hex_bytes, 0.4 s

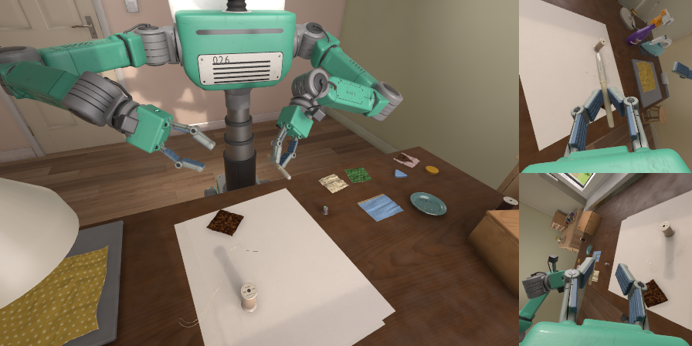R -103 261 400, 89 43 -16, -45 85 -26, 37. L 52 335 493, -38 61 -70, -67 -70 -25, 10. Base. Camera 527, 1 60 80, 100 -2 0

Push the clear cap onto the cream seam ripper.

8078107FA800800800AEB74C6D49A4AD07AF9FBECA800800800
